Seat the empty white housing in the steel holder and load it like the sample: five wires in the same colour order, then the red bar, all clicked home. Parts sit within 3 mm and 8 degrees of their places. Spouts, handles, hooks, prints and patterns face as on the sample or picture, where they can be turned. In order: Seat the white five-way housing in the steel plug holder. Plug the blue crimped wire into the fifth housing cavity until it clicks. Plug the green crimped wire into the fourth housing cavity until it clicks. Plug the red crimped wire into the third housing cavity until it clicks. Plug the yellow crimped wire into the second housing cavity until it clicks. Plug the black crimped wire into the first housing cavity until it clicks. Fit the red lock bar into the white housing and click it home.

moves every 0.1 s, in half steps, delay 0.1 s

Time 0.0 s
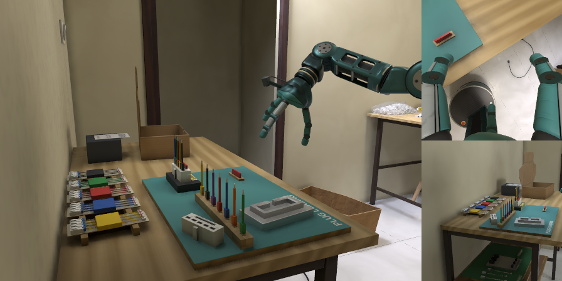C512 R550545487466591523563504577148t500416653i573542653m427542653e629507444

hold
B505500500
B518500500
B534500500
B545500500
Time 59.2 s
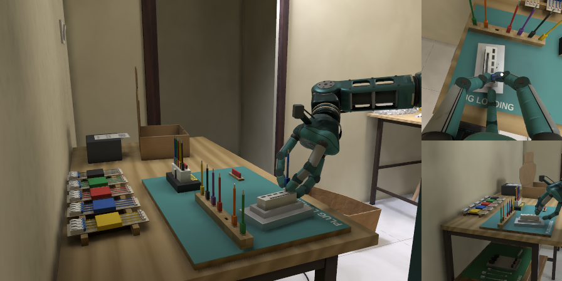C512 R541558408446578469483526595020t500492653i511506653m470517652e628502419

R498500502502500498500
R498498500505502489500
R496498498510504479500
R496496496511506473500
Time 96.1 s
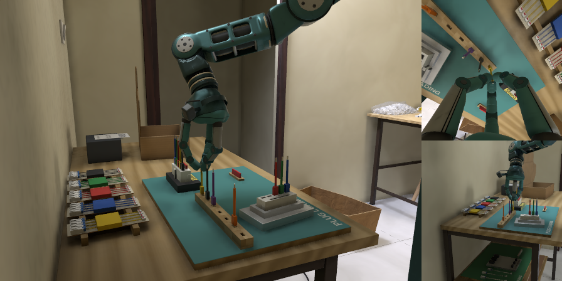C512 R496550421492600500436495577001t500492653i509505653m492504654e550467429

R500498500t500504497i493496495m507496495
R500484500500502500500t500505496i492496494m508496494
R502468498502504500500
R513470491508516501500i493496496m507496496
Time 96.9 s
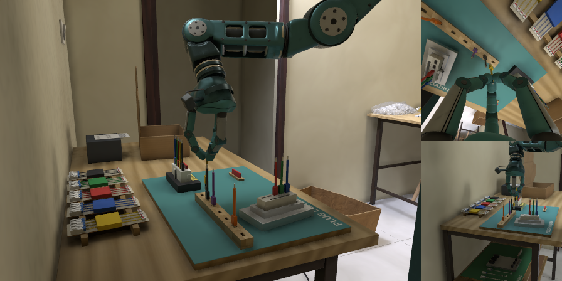C512 R501544417492599510455487588000t500493652i508505652m493504653e564483424

R528492479512538503500
R528492479509540505500
R528492481507538505500
R528492479504538504500
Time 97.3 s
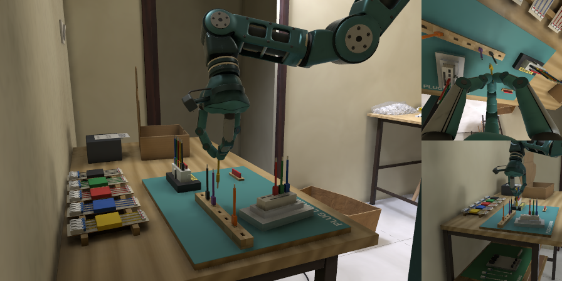C512 R506542414493598520478479595000t500493652i508505652m493504653e572488421

R528492479502538504500
R528492481500538504500
R528492481499540506500
R528492481497540506500
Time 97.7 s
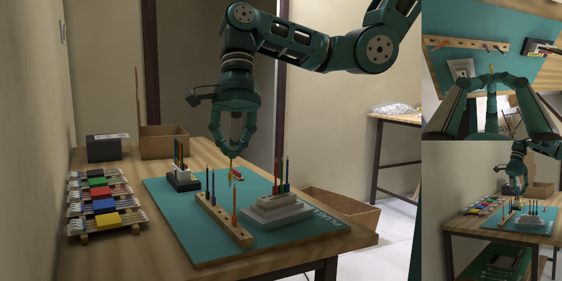C512 R513540409497597523510477597000t500493652i508505652m493504653e582494418

R528492481494538505500
R528492481492538505500
R528492481490538505500
R528492483486538505500
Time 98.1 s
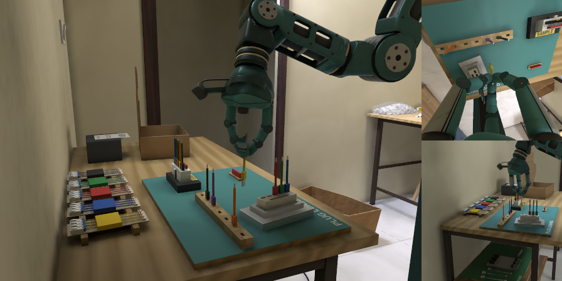C512 R519538405499598519538482591000t500493652i508505652m493504653e590497418

R528492483484536506500
R533496485484536506500
R535502488486532503500
R530508497490522501500
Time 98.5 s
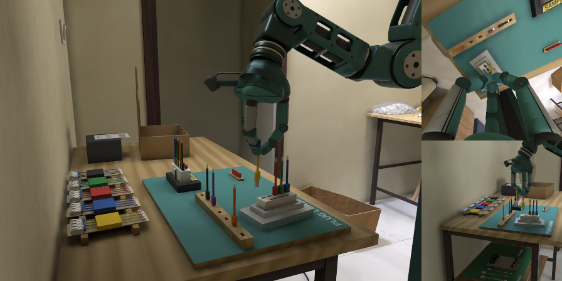C512 R526537401499600509562494578000t500493652i508505652m493504653e600500419

R520512502494510501500
R510510503498504500500
hold
hold
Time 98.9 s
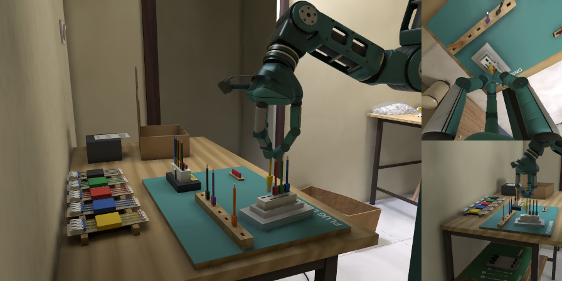C512 R529539401499600505567497574000t500493652i508505652m493504653e604501420

hold
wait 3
R498500498
R498502496500500498500
R500506496
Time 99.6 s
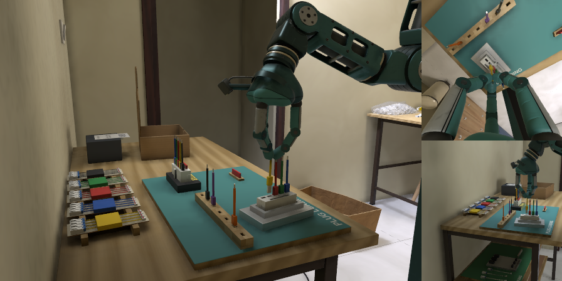C512 R529539401499600505568497574000t500493652i508505652m493504653e603501420

R500506498
R502506500
R500508500
R500508500
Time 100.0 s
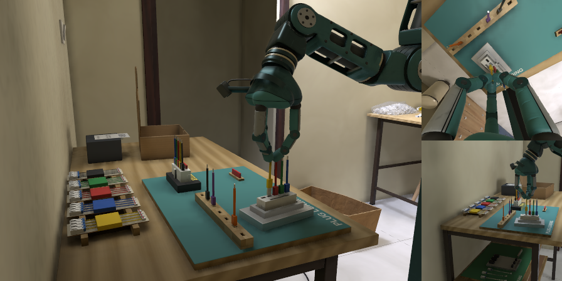C512 R529540400500600505567496574000t500493652i508505652m493504653e603501420

R500506500
R500504500
hold
hold
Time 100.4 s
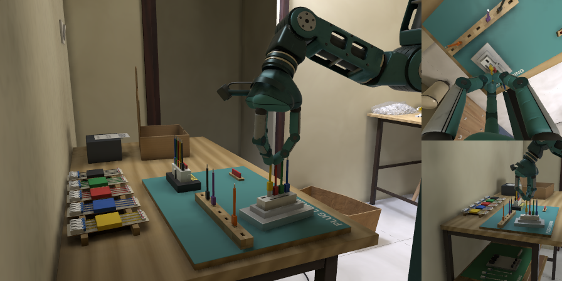C512 R529541400500600505567496574000t500493652i508505652m493504653e604501420

R500502500t500503499i495497498m505497497
R500506500500502500500t500501499i498499499m502499499
R500516502498512500500t500499500i501500500m499500500
R500528502494524501500t500499500i501501500m499501500
R498538502494530501500t500499500
R498540502494532501500
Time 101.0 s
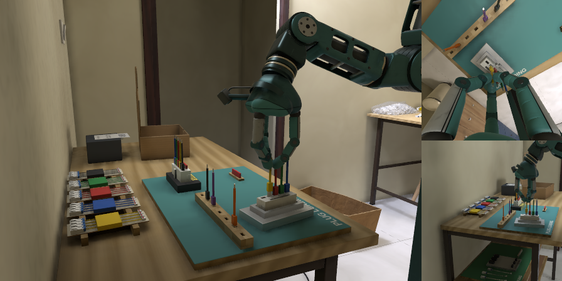C512 R529545401500600502576498565003t500491652i510506653m492505653e606502420

R500532502496522500500
R500524500
R500512500
R500504500500500502500
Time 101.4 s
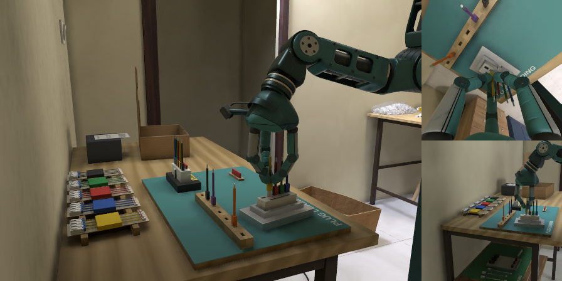C512 R529552401500600500583500555003t500491652i510506653m492505653e608502420

hold
hold
R502510500i498499499m502499499
R502520502t500504498i493496496m507496496
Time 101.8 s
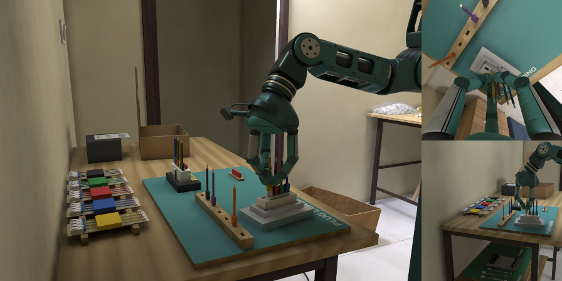C512 R529552401499600500583500555003t500491652i510506653m492505653e609502420

R504524502t500505498
R502522502m507496496
hold
R502514502
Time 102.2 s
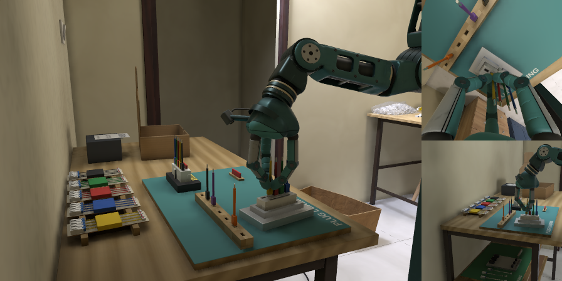C512 R529555401499600500583501555001t500492651i509505652m493504652e609502420

hold
hold
R502504502t500502499i497498498m503498498
R500498502t500501500i499500500m501500500
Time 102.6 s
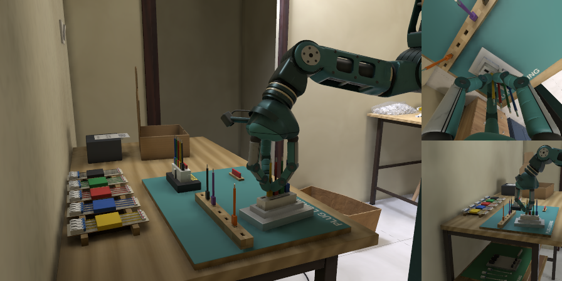C512 R529555401499600500583501555001t500492652i509505652m493504652e609502420

R498496500t500499500i501501500m499501500
R498492500t500498500i502501500m499501500
R500482500t500497500m498501500
R500466502t500497500i503501500m498501500
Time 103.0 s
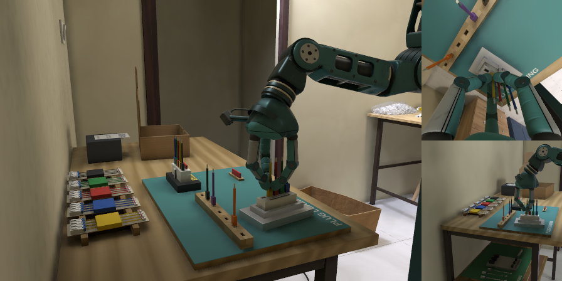C512 R529553401500600500583500555005t500490652i511506652m491505652e609502420

R500446500t500492500i506504500m493504500
R498432500t500492500i505503500
R496434500500492500500
R490448503500486500500t500497501i502501501
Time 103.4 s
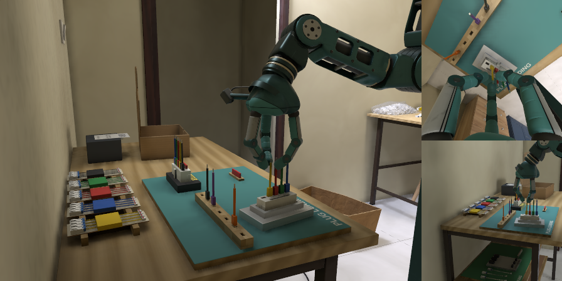C512 R529540401499600500582501557019t500482652i516509652m485509652e606502420

R485468508500476500500
R479488508500466500500
R475498511500462500500
R475502511500462500500m499500500
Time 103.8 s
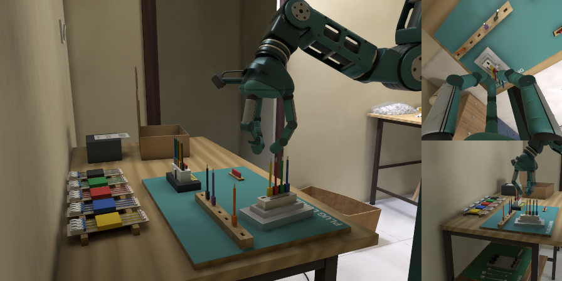C512 R524536403499600500568501574021t500481653i517510653m484509652e599500421

R475504509500462500500
R475504509500462502500
R477504510500462502500
R477506510500462500500
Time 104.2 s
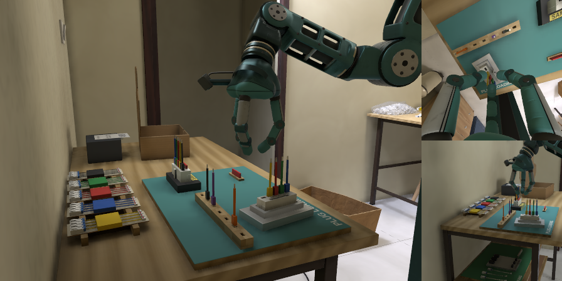C512 R520537404498600500547501588022t500481653i517510653m483510652e593499421

R477506510500462500500
R475506511500462502500
R477506508500462502500
R477506508502462502500
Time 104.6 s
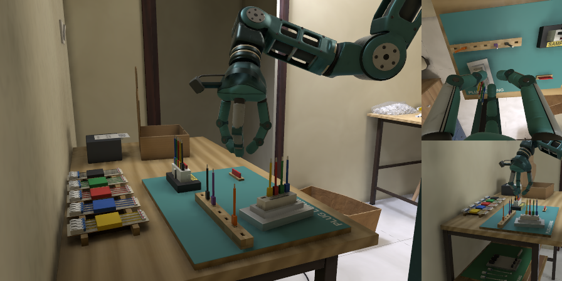C512 R514538407497600499517501599022t500481653i517510653m483510652e583495423

R477506510502462502500
R477506510500462500500
R475504511500462500500
R475504509502462502500
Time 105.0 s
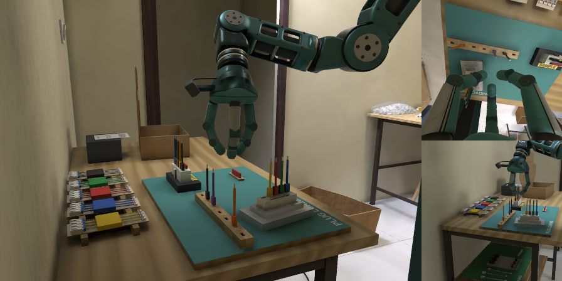C512 R509540409497600499488500599022t500481653i517510653m483510652e574490424

R477506508502462502500
R477506508502462502500
R477506510502462502500
R477508510502462502500
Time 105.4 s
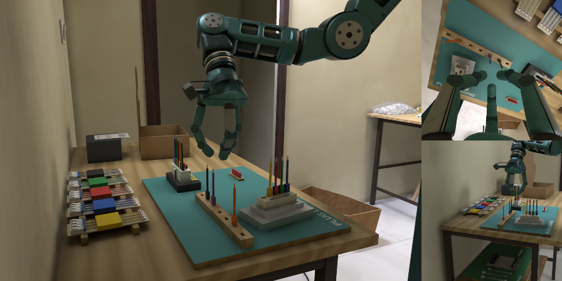C512 R504541411496600500461499592022t500481653i517510653m483510652e565483424

R475510511502464502500
R477510508502464500500
R482510506500472500500
R488510503500482502500
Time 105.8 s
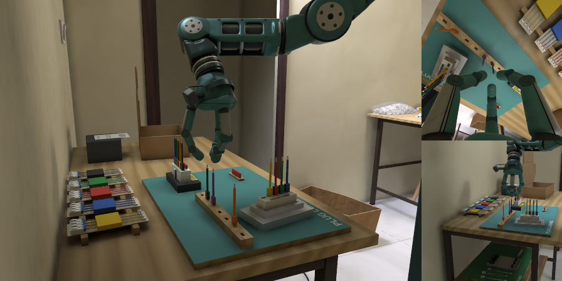C512 R499543413495600499439498579022t500481653i517510653m483510652e556475425

R494508503500490502500
hold
hold
hold
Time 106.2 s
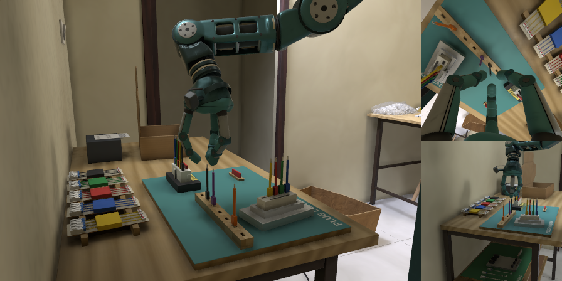C512 R498544413494600499436497577022t500481653i517510653m483510652e555473425

hold
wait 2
R502510500502500500500t500506500i495497500m504498500
R504520500
R502524500t500506500i495497500m504498500
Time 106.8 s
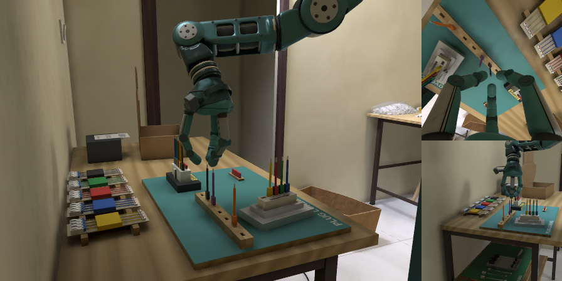C512 R499546413495600500436497577015t500485653i514508653m485508653e555473424

R500524500t500506500i495497500m504497500
R500516500t500505500i495497500m504497500
R500510500t500506500i495497500m504497500
Rt500506500i494497500m505497500
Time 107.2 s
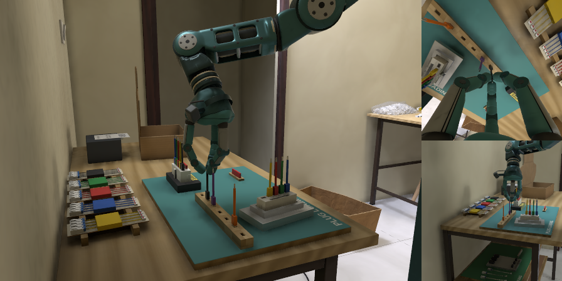C512 R499550413495600500436497577003t500491653i509505653m490506653e553471424

Rm505497500
Rt500503498i496497497m504498498
Rt500504496i493496494m507496495
R500498500t500505496i492496494
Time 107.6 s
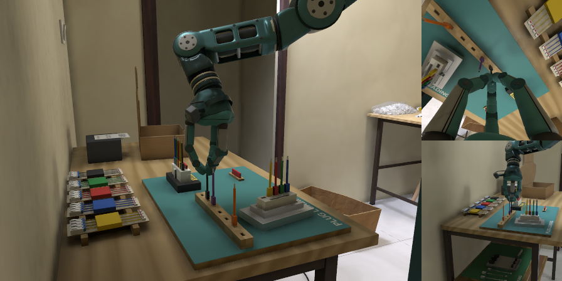C512 R499550413495600500436497577000t500493653i507504653m491505653e553471424

R500484500m507496495
R502470500500504498500
R510472495500516498500
R519480490500530500500
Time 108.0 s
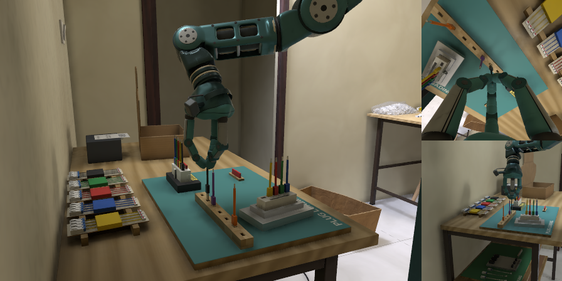C512 R499545413495600500440497580000t500493652i507504652m491505652e556475424

R527486487500536500500
R527488485498536498500
R525490485498538498500
R523492488498538498500
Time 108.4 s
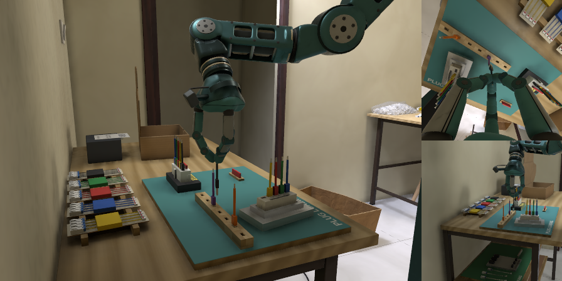C512 R505543410496600501464498593000t500493652i507504652m491505652e567484424

R523492488500536498500
R525492487500536500500
R525492487498538500500
R525492487498538498500
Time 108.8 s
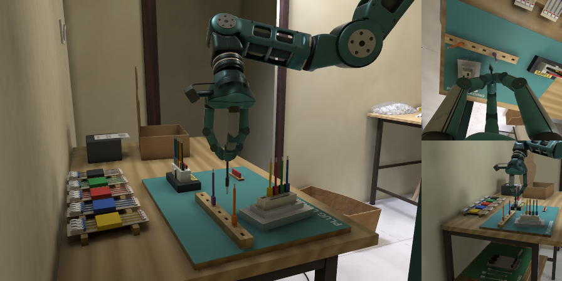C512 R510541407497600501490499600000t500493652i507504652m491505652e576491423

R525490487500538498500
R525492487500538500500
R523492488500536500500
R523492486500536500500
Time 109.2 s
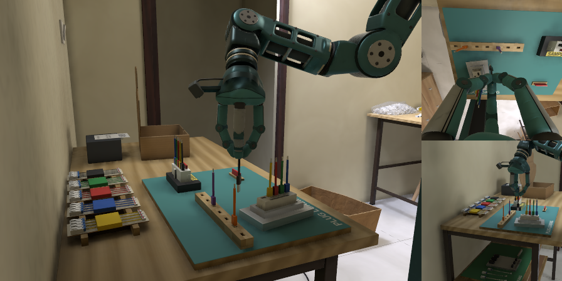C512 R515539404498600501518499598000t500493652i507504652m491505652e584495422

R525492487500536500500
R525494487500536498500
R525494487500538498500
R525494487500538500500
